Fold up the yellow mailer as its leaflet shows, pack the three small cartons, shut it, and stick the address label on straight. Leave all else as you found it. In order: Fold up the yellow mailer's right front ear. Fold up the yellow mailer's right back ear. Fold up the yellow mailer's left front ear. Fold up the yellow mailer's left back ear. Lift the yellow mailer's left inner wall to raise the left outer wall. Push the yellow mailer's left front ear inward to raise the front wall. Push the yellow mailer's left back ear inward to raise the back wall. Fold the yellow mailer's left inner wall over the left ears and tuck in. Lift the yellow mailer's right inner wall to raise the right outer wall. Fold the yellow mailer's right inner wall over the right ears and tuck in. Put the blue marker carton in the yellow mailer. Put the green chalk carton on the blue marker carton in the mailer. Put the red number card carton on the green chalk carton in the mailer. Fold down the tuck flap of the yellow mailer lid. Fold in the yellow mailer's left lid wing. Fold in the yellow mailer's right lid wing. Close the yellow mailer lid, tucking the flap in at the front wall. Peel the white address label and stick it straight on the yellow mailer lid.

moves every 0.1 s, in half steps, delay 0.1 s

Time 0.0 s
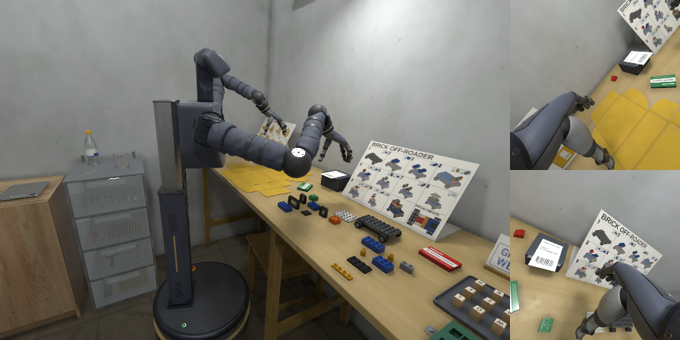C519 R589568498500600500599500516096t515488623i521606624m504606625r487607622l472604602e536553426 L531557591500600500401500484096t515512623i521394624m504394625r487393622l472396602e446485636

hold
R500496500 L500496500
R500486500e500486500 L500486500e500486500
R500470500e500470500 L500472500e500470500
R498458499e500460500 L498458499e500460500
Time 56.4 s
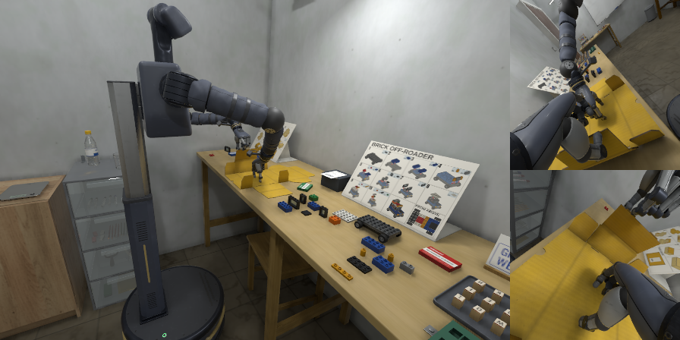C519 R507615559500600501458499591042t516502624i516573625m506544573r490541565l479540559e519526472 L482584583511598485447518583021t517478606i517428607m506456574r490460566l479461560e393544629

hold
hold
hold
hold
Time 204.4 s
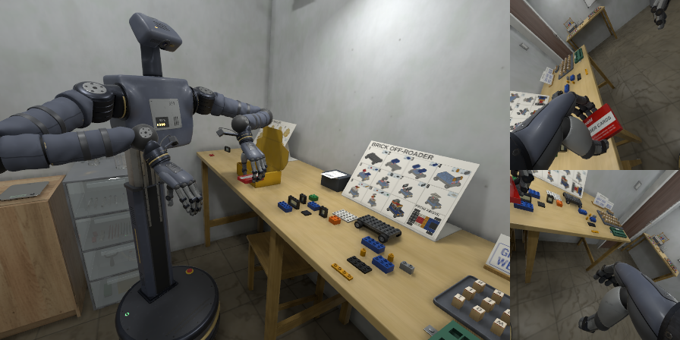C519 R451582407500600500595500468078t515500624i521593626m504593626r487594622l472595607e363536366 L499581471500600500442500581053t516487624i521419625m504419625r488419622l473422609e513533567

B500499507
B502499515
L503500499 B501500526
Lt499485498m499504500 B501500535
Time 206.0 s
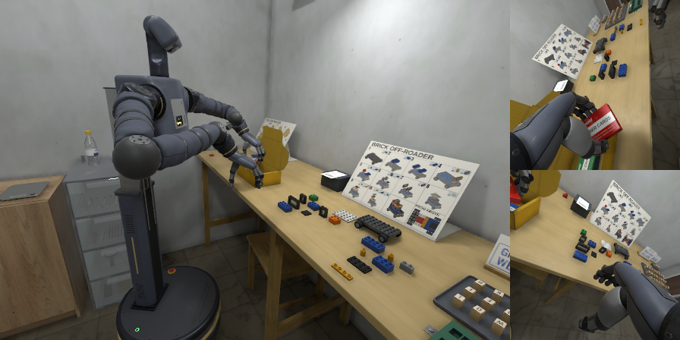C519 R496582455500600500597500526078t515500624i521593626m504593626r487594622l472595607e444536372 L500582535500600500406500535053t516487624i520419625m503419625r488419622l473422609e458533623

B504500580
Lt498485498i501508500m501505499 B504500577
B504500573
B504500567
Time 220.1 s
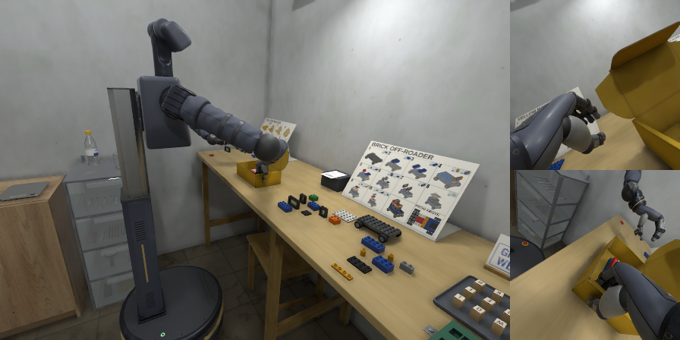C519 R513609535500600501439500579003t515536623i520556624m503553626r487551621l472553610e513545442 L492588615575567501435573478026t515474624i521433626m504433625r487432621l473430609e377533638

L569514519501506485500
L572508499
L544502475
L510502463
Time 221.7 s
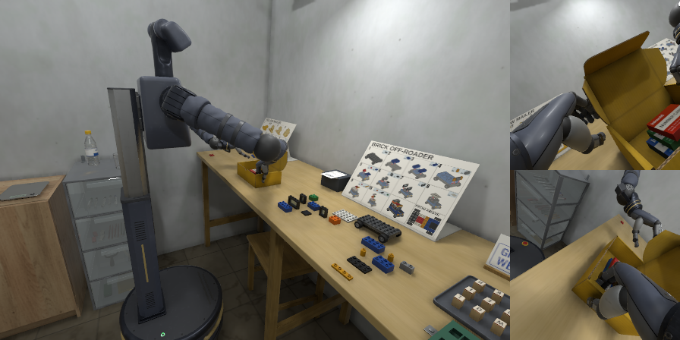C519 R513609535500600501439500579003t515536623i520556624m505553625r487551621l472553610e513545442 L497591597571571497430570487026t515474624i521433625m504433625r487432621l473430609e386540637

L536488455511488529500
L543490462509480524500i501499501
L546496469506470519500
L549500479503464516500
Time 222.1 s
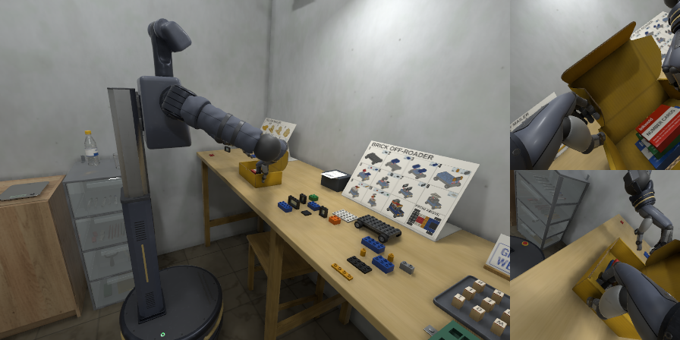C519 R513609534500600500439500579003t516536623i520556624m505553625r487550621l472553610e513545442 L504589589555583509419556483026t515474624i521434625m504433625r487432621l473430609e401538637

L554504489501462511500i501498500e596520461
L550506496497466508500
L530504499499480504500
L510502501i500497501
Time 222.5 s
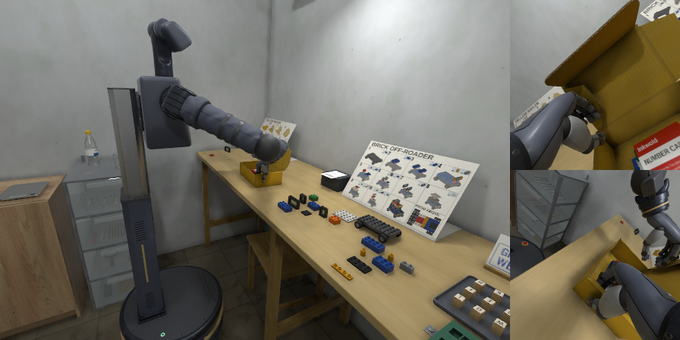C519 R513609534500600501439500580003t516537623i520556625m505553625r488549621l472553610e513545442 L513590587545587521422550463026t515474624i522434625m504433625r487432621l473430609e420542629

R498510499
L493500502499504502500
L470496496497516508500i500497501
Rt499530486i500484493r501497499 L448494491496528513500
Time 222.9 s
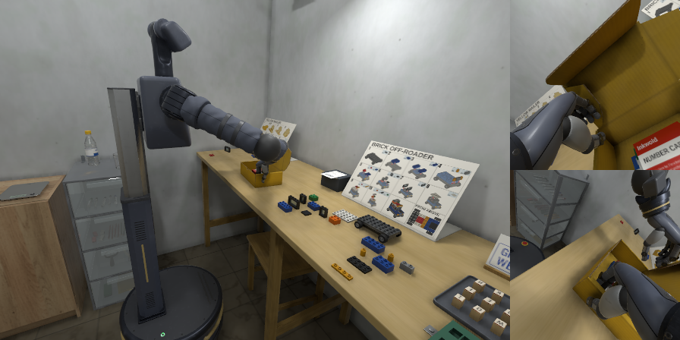C519 R513609535500600501439500580003t516537623i520556625m505553625r488549620l472553610e513545442 L512590587544587521420549464026t515474624i521433626m504433625r487432621l473430609e421542628

L440494490495534515500i500498500e441456537
L445494494494534517500
L456496498496534518500i499500500
L464496500499534516500i500501500
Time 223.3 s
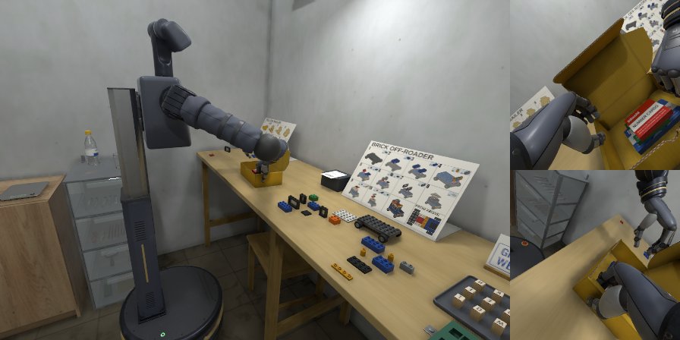C519 R513609535500600501440500580003t516536623i520556625m505553625r488549621l472553610e513545442 L499589584537592508409538483027t515474624i521431626m504433625r487432621l473430609e410534636

L468496502501534517500i500502500
L468496502498532518500
L468498502498532518500
L472498501499530515500
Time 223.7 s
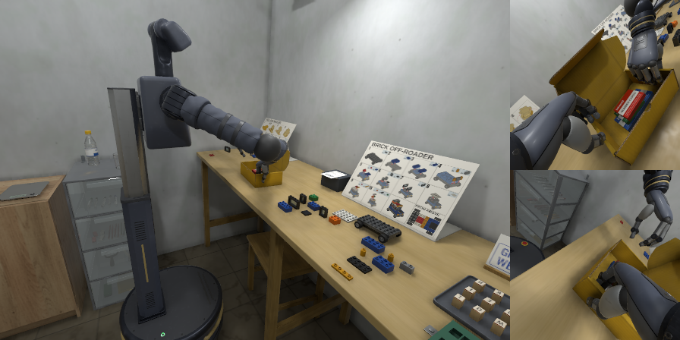C519 R513609535500600501440500580003t516536623i520556625m505553625r488549621l472553610e513545442 L492588584526597499404526506026t515474624i521432626m504433625r487432621l473430609e401525640

L487498502499518508500
L497500501
hold
hold
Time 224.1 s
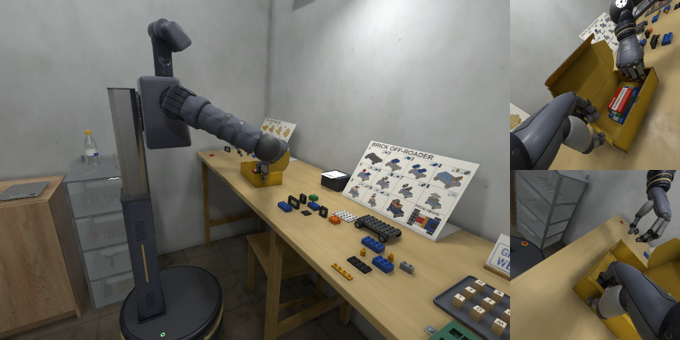C519 R513609535500600501440500580003t516537623i520556625m505553625r488549621l472553610e513545442 L489588584521598496404521517026t515474624i521433626m504433625r487432621l473430609e398519641

hold
Rt498530486m500492496 Le494518498
Le486534497
Le480546495
Le481546494
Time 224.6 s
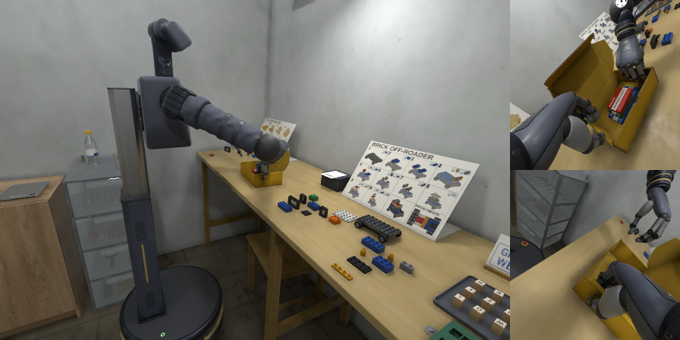C519 R513609535500600501440500580003t516537623i520556625m505553625r488549621l472553610e513545442 L489588584521598496404521517026t515474624i521433626m504433625r487432621l473430609e397523640

Le481544494
L502500501e484542492
Le485546489
Le486546487
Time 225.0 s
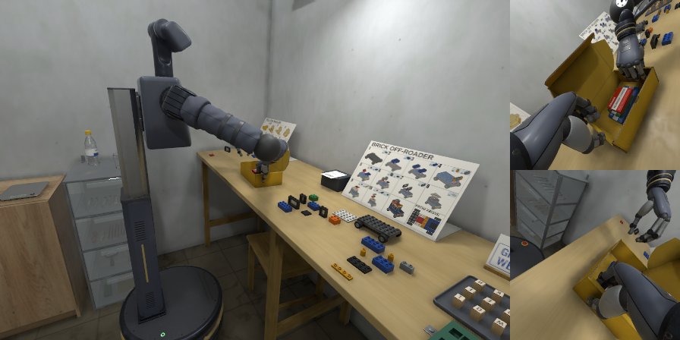C519 R513609535500600501440500580003t516537623i520556625m505553625r488549621l472553610e513545442 L489588584521598496404521517026t515474624i521433626m504433625r487432621l473430609e393532639

Le486544487
Le487548483
Le486550480
Le486552478
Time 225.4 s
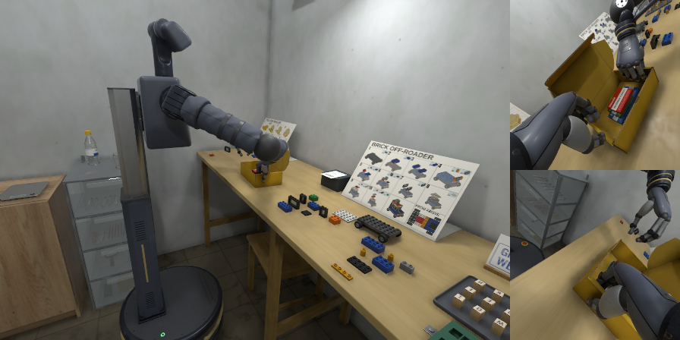C519 R513609535500600501440500580003t516537623i520556625m505553625r488549621l472553610e513545442 L489588584521598496404521517026t515474624i521433626m504433625r487432621l473430609e389542636

Le489552475
Le490552473
L503502505502514501500e492524487
L502506511501534503500
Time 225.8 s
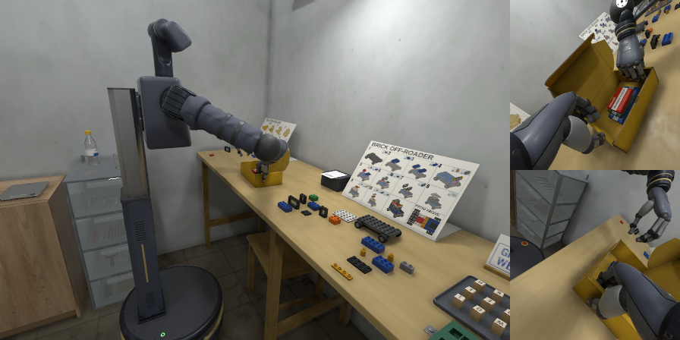C519 R513609535500600501440500580003t516537623i520556625m505553625r488549621l472553610e513545442 L488588584520598496404521518026t515474624i521433626m504433625r487432621l473430609e386553631

L503506516501548503500
L505504516501550503500
L505504516501550503500
L506504515501550503500
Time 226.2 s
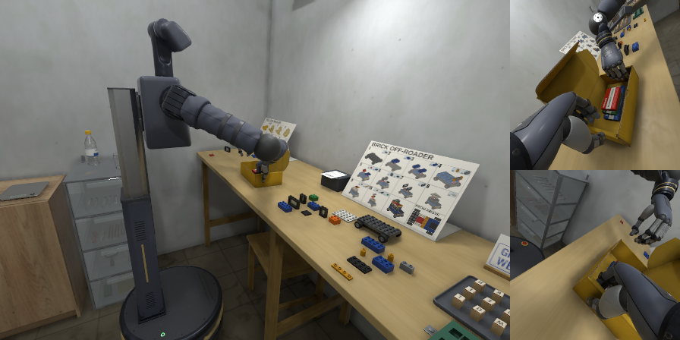C519 R513609535500600501440500580003t516537623i520556625m505553625r488549621l472553610e513545442 L489589587516598491415518549026t515474624i521433626m504433625r487432621l473430609e387548634

Rt497529486m500493497r500497498 L508506509505550504500
L508510503508550507500
L509514499512548508500
L511514498514546509500
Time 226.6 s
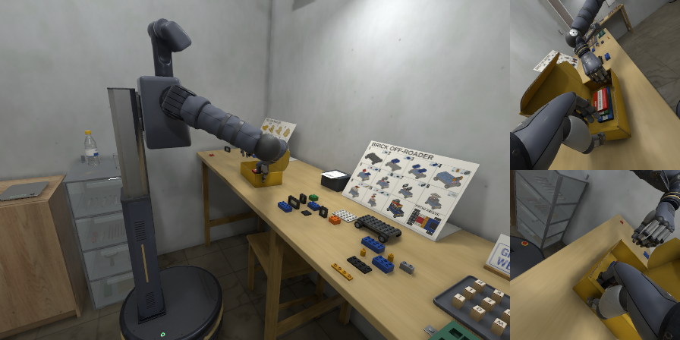C519 R513609535500600501440500580003t516537623i520557625m504553625r488549621l472553610e513545442 L490591588509599491438513577026t515474624i521433626m504433625r487432621l473430609e395547634

L512514496514546509500
L511516498514546509500
L507530498510536508500
L505550497505522504500
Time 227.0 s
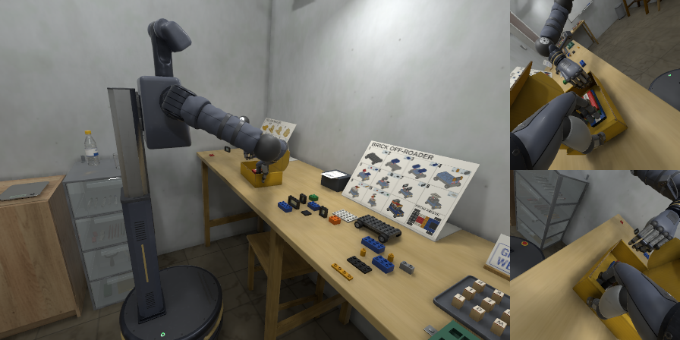C519 R513609534500600501440500580003t516537623i520557625m504553625r488549621l472553610e513545442 L492594588501600499467501594026t515474624i521433626m504433625r487432621l473430609e409548631

L503562499502514501500
L500562500500512500500
Rt497529486r500498499 L500544500
L500520500500502500500
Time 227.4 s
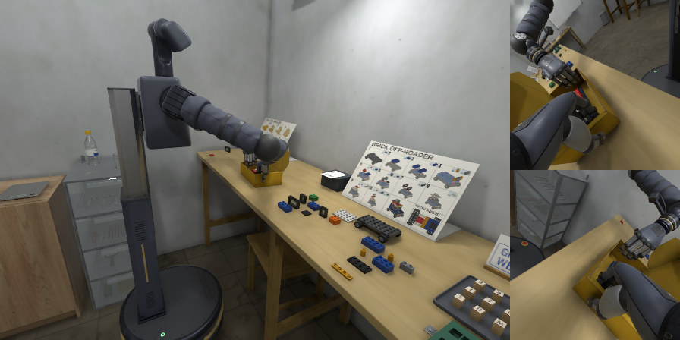C519 R513609534500600501440500580003t516537623i520557625m504553625r488549621l472553610e513545442 L492606588500600500478500597026t515474624i521433626m504433625r487432621l473430609e413552627

hold
L502500501
R502500501500500500500
hold
hold
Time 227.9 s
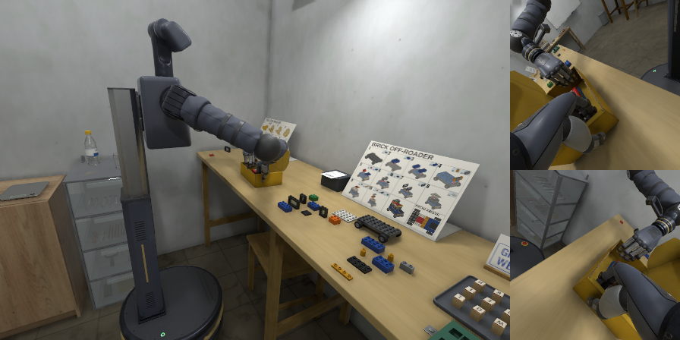C519 R514609534500600501440500580003t515537623i520557625m504553625r487550621l472553610e513545442 L492608588500600500478500597026t515474624i521433626m504433625r487432621l473430609e414553626

hold
hold
Rt497515494i500491496m500496498r500499500 Lt500495500i500507500m500504501r500505500l500505500
Rt501500500i500499500m500499500r500499500
Rt500499500i500501500m500502500r500501500l500502500 Lt500495500i500507499m500505500r500505500l500505500
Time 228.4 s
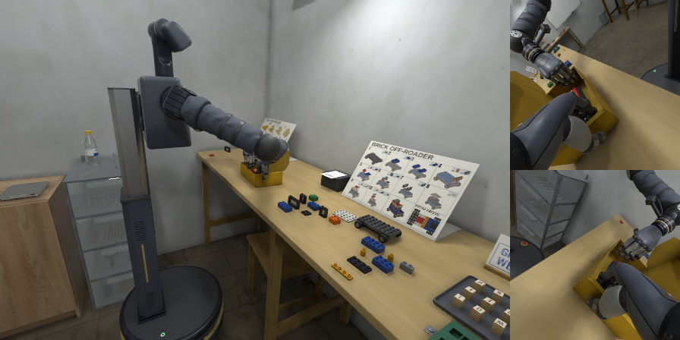C519 R514609535500600501440499580004t515536623i520557625m504554625r487550621l472553610e513545442 L492608588500600500478500597022t515472624i521436626m504435626r487435622l472432609e414553626

Rt500498500i500503500m500503500r500503500l500503500 Lt500496500i500507499m500506499r500505500l500505500
Rt499497500i500504500m500504500r500505500l500505500 Lt500496500i500506500m500506500r500505500l500505500
Rt499493500i500509500m500511500r500513500l500510500 Lt500496500m500505500r500505500l500505500
Rt499489500i500512500m500513500r500517500l500513500 Lt500495500i500499500m500505500r500505500l500506500
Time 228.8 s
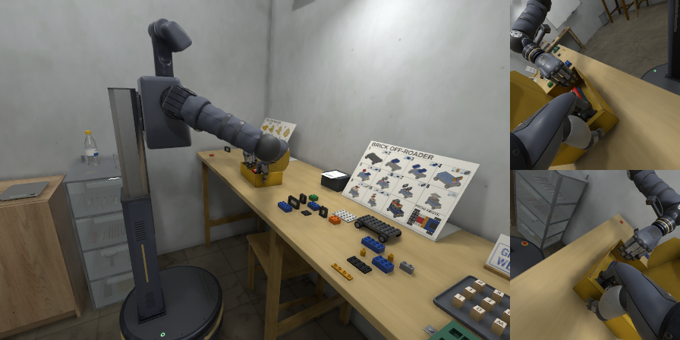C519 R514609535500600501440500580012t516533624i520561625m504557625r487554621l472557610e513545442 L492608588500600500478500597010t515467625i521443626m504442625r487441622l472439609e414553626

Rt499492501i500508501m500511500l500510500 Lt499500500m500506500r500505500l500506500
Ri500503501r501508501l501508500 Lm500505500r500505500l500506500
Rt500499500l500505500 Lt500492497i499506498m501501499r500505500l500505500
Lt502477492i499513496m501504497
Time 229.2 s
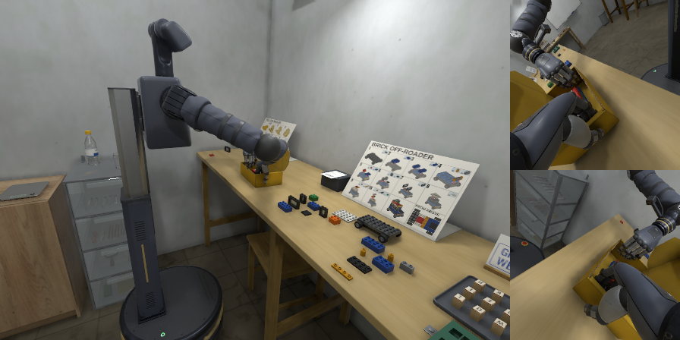C519 R514609535500600501440500580032t515523625i520570626m504570625r487570622l472570610e513545442 L492608588500600500478500597008t515467625i521442626m503446626r487447622l472446610e414553626

Lt504466485i499518493m501507495
Lt504465483i499518492m500509495r501506497
Li498519491
R498500499500502500500
R498502499500504500500
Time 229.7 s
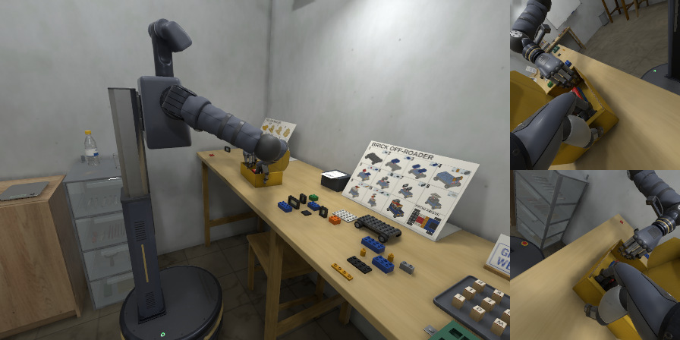C519 R514609535500600501440500580031t515524624i520570626m504570626r488570622l472572610e513545442 L492608588500600500478500597003t516463624i520444625m503446625r487449622l472448609e414553626

R498494499500510500500 Li503520492
R498482499500518500500i501500500
R497458497500522500500i501500499 L500506500
R496432492500524500500 L498516499
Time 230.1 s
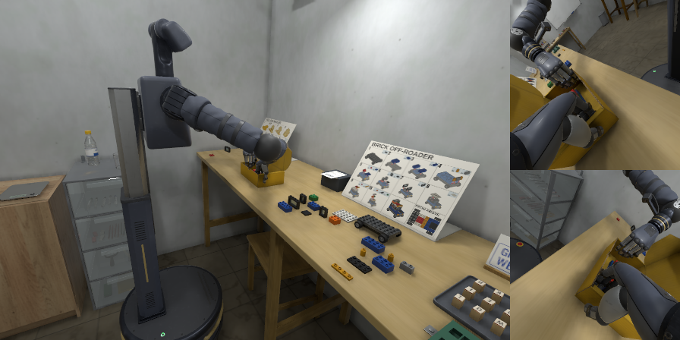C519 R513607535500600501446500584031t515524624i521570626m504570626r488570622l472572610e513544440 L492608588500600500478500598003t517463624i522443626m503446625r487450621l472448609e414553626

R499428491500530500500 L497520501t500467484r501504499
R505448491504538501500
R510468489506546500500
R515480488508550501500
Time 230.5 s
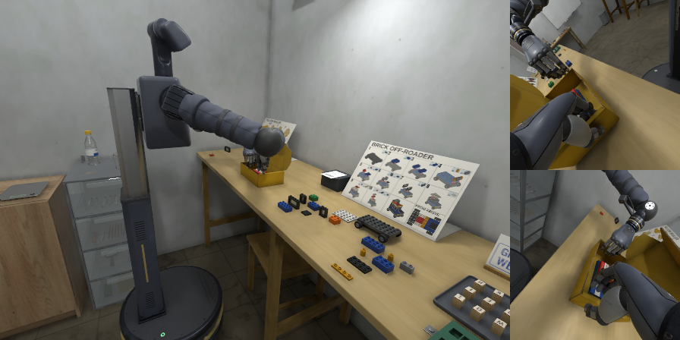C519 R513594533500600502466499594031t515524624i521570625m504570626r488570622l472572610e513538433 L492608588501600500477500597003t518463624i524444626m503447624r487451621l472448609e414553626

R513486487508552501500e486488459
R513486487508552501500
R512486489508554501500 Lt499467484m501507497
R514486490508554503500
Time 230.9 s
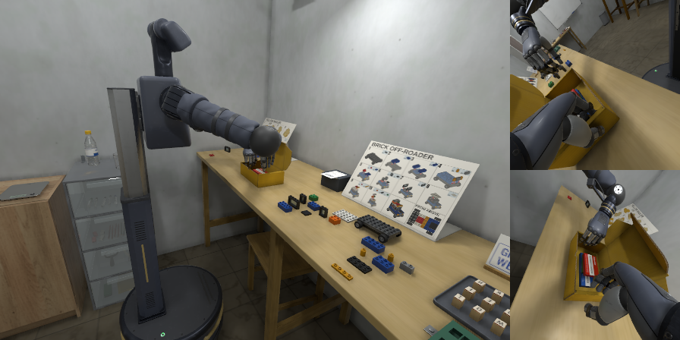C519 R516590530503600507503493600031t515524624i521570625m504570626r488570622l472572610e510536423 L492608588501600500477500597003t518463624i524444626m503447624r487451622l472448609e414553626

R515488488508552501500
R516488489511550498500
R520490486519548494500 Lt498467484i496521490
R525496483529542489500
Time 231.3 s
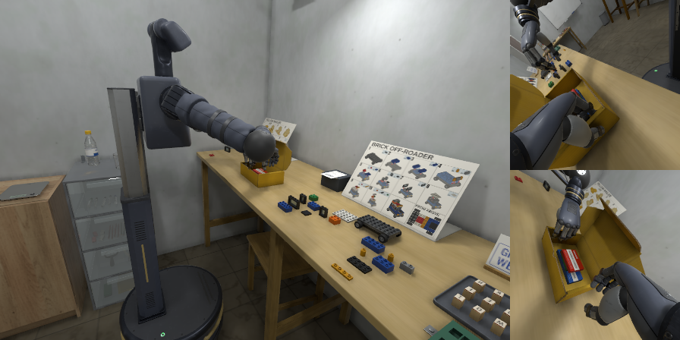C519 R518587527507599513541486590031t515524624i521570625m504570626r488570622l472572610e506539419 L492608588501600500477500597003t518463624i524444626m503447624r487451622l472448609e414553626

R528500480535536484500
R530502479535534482500
R530502481536534481500
R527502482538534481500
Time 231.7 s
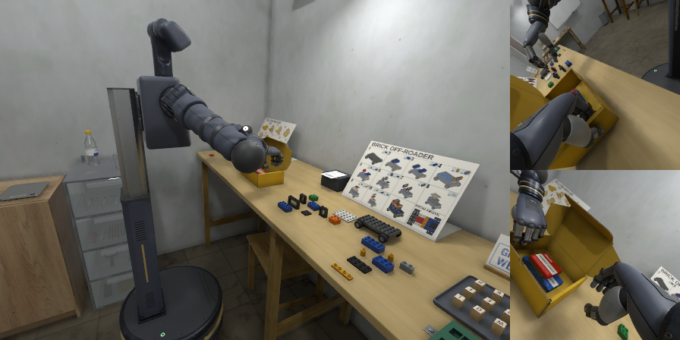C519 R524586523523592532561461569031t515524624i521570625m504570626r488570622l472572610e497546410 L492608587501600500478500597003t517463624i520444626m503447625r487450622l472448609e414553626

R535506484539528479500e453544484 Lt498468484r501504498
R551512486537518477500
R563518494536506476500
R571522503529496476500
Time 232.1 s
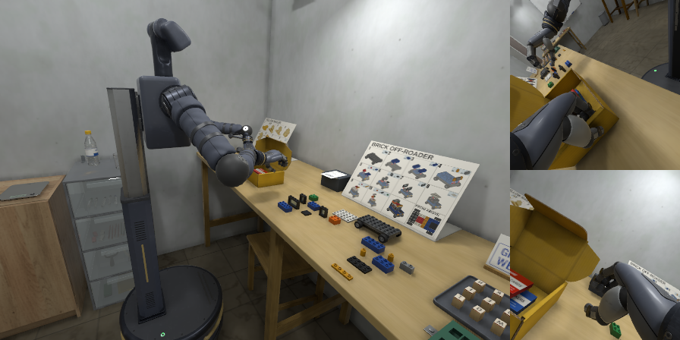C519 R532586520544575549564436541031t515524624i521570625m504570626r488570622l472572610e487555406 L492608587501600500478500597003t517463624i520444626m503447625r488450622l472448609e414553626

R571524514522492478500e476552528 Lt498468484r501505497
R568520538513494487500
R556512553
R535502539
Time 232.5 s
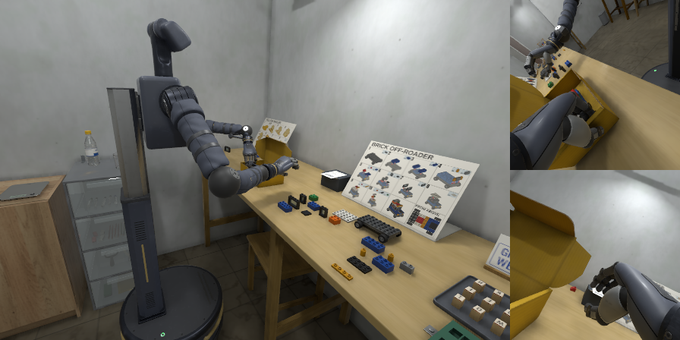C519 R547590523551559563553421532031t515524624i521570625m504570626r488570622l472572610e482566412 L492608587501600500478500597003t517463624i520444626m503447625r488451621l472448609e414553626

hold
Lt503467483i499519491r501503499
hold
hold
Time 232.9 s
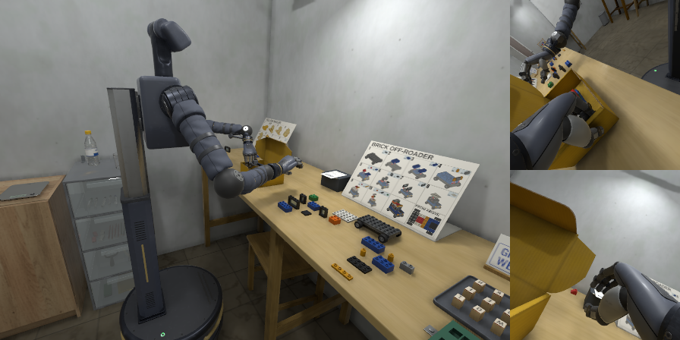C519 R551590528551559563552421531031t515524624i521570625m504570626r488570622l472572610e484568417 L492608587501600500478500597002t517463624i518444625m503447625r488450621l472448609e414553626

hold
R503504503 L500518500
R504504506
hold
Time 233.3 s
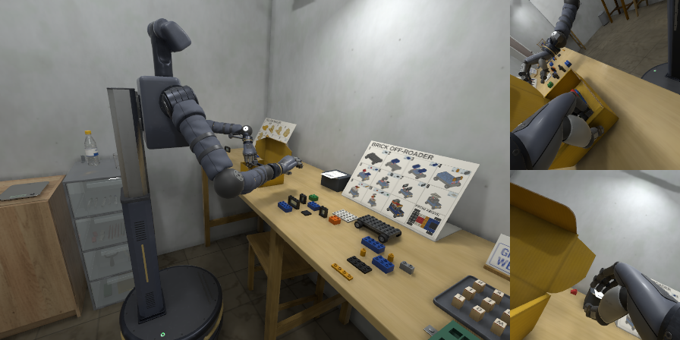C519 R551590528551559563552421531031t515524624i521570625m504570626r488570622l472572610e484568417 L492608588501600500478500598002t517462624i516444625m503446625r488450622l472448609e414553626

Lt501468484i503520492m501508496r500504498
hold
Ri500501501m500499500r500498500l500499500
R502500511500496500500t500502500l500498500 Li497519491r501504498
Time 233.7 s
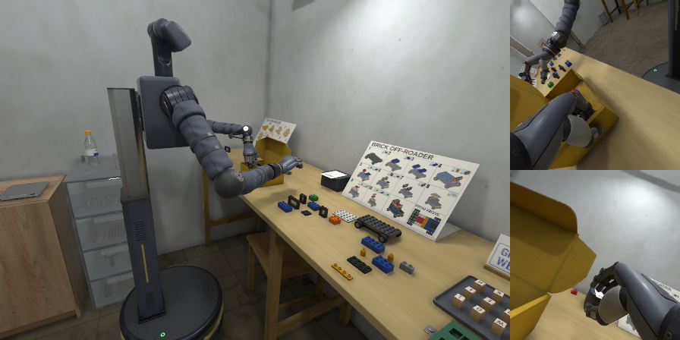C519 R551590529551559563553421531031t515524624i521570625m504570626r488570622l472572610e484569418 L493608588501600500478500598002t519463624i522443626m503447624r487450621l472448609e414553626

R504500531500490500500t501511498i499495499m500496499
R498502537500488500500t500503500i500497500m500498500
R488504530499492502500t501510498i500493499m500496499
R479504512t500497501i500501500m500501500 Lt500468484i503520491
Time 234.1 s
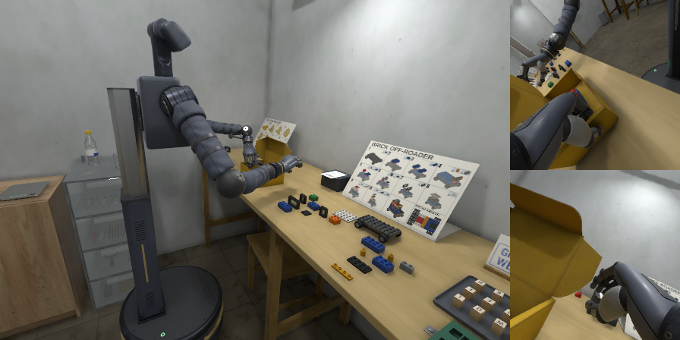C519 R551590534548559566551421534022t515530623i521567625m504567625r488568622l472571610e485570421 L492608588501600500478500598002t518462624i516444625m503447624r488450621l472448609e414553626

R473504499500498500500t500496501i500501500m500501500
R466508495
R463508496e491496484 Lt496467484i495518493
R462508500i501499500e494496487
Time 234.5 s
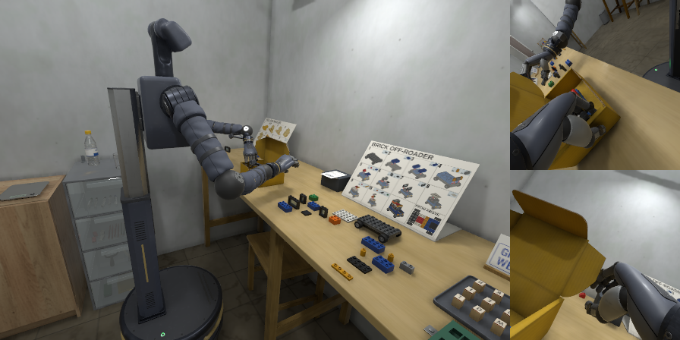C519 R546591534546559566550421535026t515527624i520569625m504567625r488568622l472570610e483570420 L493608588501600501477500597002t522463624i526444625m503448624r488451621l472448609e414553626

R465508503e490502492
R466508507495496503500i501498500 Lt496467484i497519491
R467506510490492503500i501497500
R471498516484490505500
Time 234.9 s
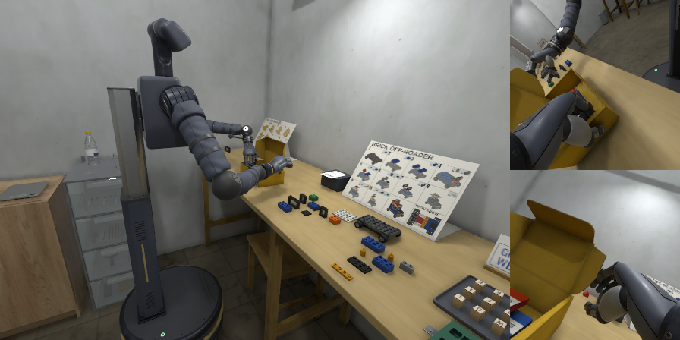C519 R538592534545560566551422536027t515526624i521569625m504567625r488568622l472570610e482570418 L493608588501600500477500597002t520462624i522443626m503447624r488451621l472448609e414553626

R469492523476490509500
R473488535470494509500i500498500 Lt495468484i498520491
R477486543468502508500
R485488550470510507500
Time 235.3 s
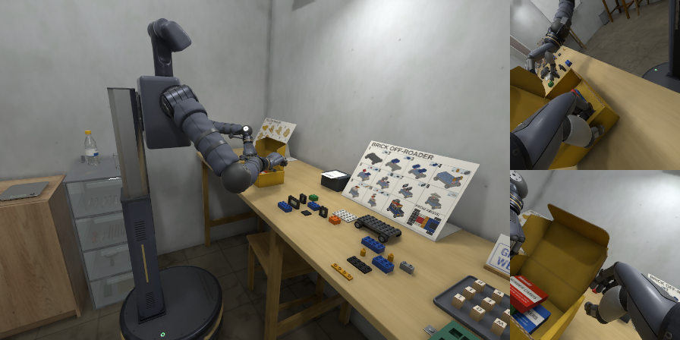C519 R532591538538572558552431551025t515526624i521566625m504568625r488568622l472570610e492563419 L492608588501600500477500597002t519462624i521443626m503447624r488451621l472448609e414553626

R492492554474518508500
R503496554480526508500i501503500e531516591
R510500552485530506500e518522597
R519502549490534505500i501504501e505528597
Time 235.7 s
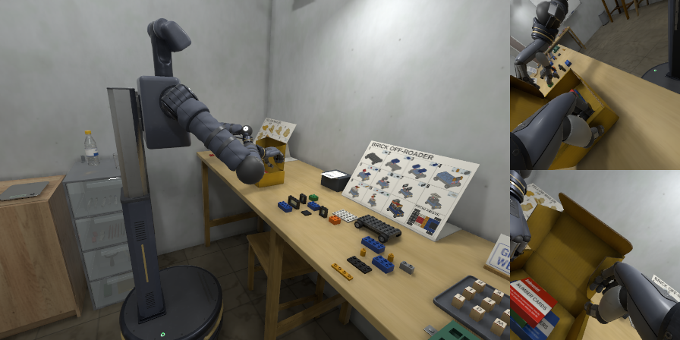C519 R530590548540583539562445555024t515526624i521564625m504568625r488568622l472570610e501562435 L492608588501600500478500597002t518462624i519443626m503447624r488450621l472448609e414553626

R526504549496536507500e496528598
R522504535498528506500i500503501e494520574 Lt495469484i500522490
R511502516499514502500e497508535
hold
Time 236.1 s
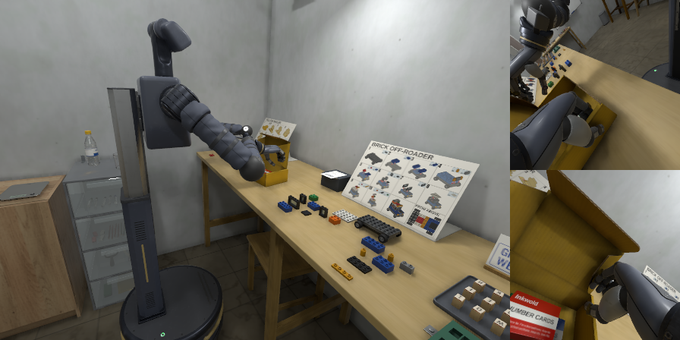C519 R533590557543587525576450542026t515526624i522567626m504567625r488568622l472570610e501567453 L493608588501600500477500597002t519461623i520441626m503447624r488452620l472448609e414553626

Lt491470485i496522491r500501500
R489500490497492503500i500503500
R470496471493478508500
R459494459492470512500
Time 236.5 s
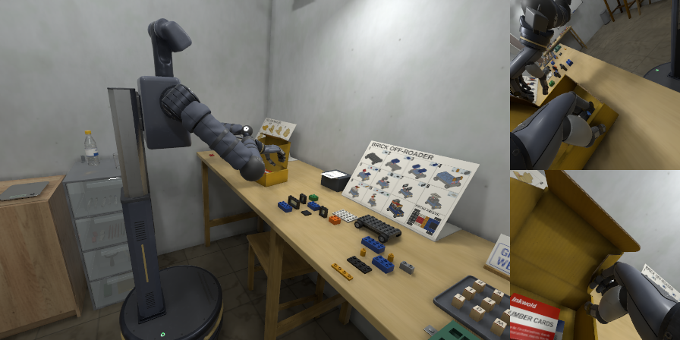C519 R533590556543587524576451543026t515526624i521568626m504568625r488568622l472570610e501567453 L493608588501600500476500597002t522462624i526441626m504449624r488454620l472448609e414553626

R460494457491466514500i499501500
R466494463489466513500i499500500 Lt489469484i493522490m501505497
R474496470485466512500i500498500e521448450
R481498475485466512500
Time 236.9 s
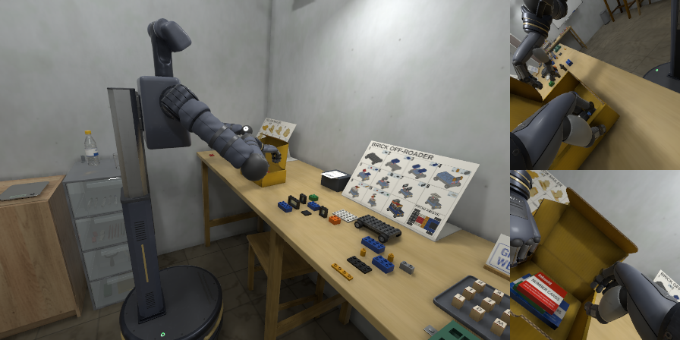C519 R524589547529592526567461563027t515526624i521570626m504567625r488568622l472570610e504560438 L493608587501600500476500597002t522462624i527443626m504448624r488453620l472448609e414553626

R483496475486466510500 Li492521490m501505498r500502499
R481496475486466510500
R481496475485466512500 Lt489468483i494523489
R489498482490476509500 Lt492470485i500523490m500507496r501504498
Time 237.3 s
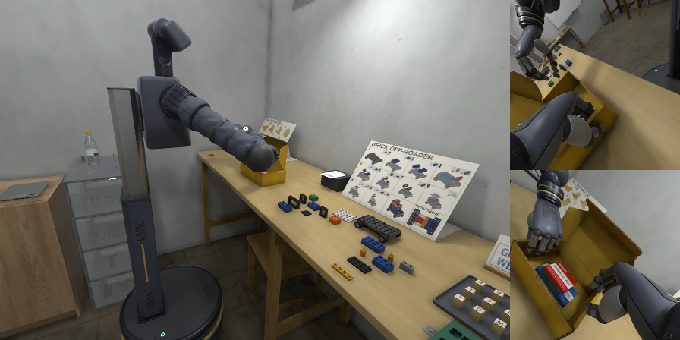C519 R519588541516596522551473582026t515526624i521568626m504568625r488568622l472570610e507549430 L492608587500600500477500597002t518462624i520442626m505447625r487452621l472448609e413553626

hold
R503502499499498502500
R504502501
L502502501500500500500t492470485m501508496r501505497
